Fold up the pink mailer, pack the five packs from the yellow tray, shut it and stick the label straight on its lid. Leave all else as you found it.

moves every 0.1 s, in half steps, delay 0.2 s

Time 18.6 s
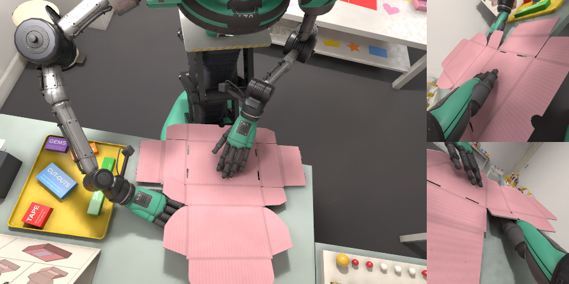C565 R485701287523597493592476470029t552604576i526643597m504652605r482645597l460623585e418622361 L534696336498600496539505592032t555397574i524356597m501342596r481354596l460377585e595668425

Li503499497m508508510r503502503
Rt506500497m500503495 Li503497495m509509511r503503503
Rt504500497m500504495 Li502501501m509510512r503503504
R506492500500498502500t503501497m501504494 Lm510511513
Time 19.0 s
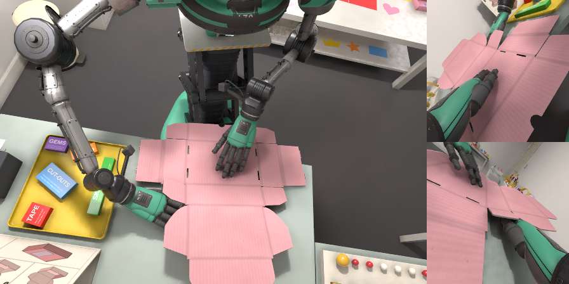C565 R485701287524597493592475470028t553604575i526644596m504651606r482645597l460623585e418622361 L534696336498600495538505592033t555397574i528356594m501342595r482354596l460377585e595668426

R504478486500500506500t505500497m501504494 Li499502504r503503504
R503462474502504510500t504500498i501501499m500503496 Li499502504m510513514r502502503
R507454476504508514500t506499497 Li498503504m511513515r502502502
R512456488506512514500 Li498504505m511514516
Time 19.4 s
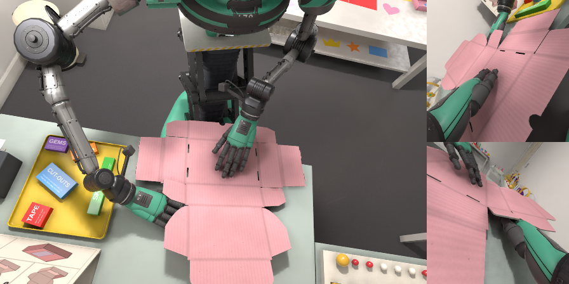C565 R485700286522597493593477470028t554605574i528644596m505652604r482645597l460623585e418621361 L534696336498600495538506592033t555397574i530355593m502342596r482354597l460377585e595668426

R522456508506514514500i498500499m500502498 Li498505507m511515517r502504504
R533452527506514512500t503501496m500502497 Li498506507m512517518r502504504
R541446541506512510500t503502494i499500500 Li498505507m512517518r502502502
R545442547506510508500t504502494i500500501m500502498 Li499504504m513517517r504501501
